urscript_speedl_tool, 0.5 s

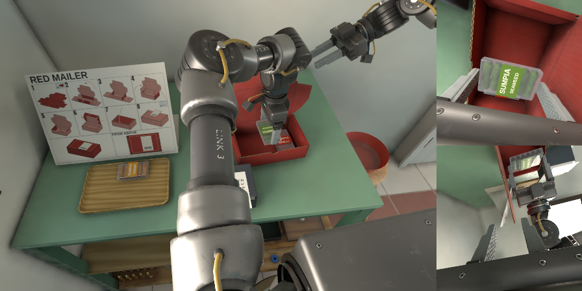R 265 438 659, -87 45 -19, 19 -4 -98, 40. L 136 610 549, 0 100 0, -19 0 98, 95. Base. Camera 706, -3 78 62, 100 4 0

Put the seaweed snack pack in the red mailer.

speedl(in_tool([0.000, 0.000, 0.000, 0.00, 0.00, 0.00]), a=5) # right
rq_move(162) # right
speedl(in_tool([0.000, -0.001, 0.116, 0.00, 0.00, 0.00]), a=5) # left
rq_move(40) # left
set_base([0.000, 0.000, 0.000])
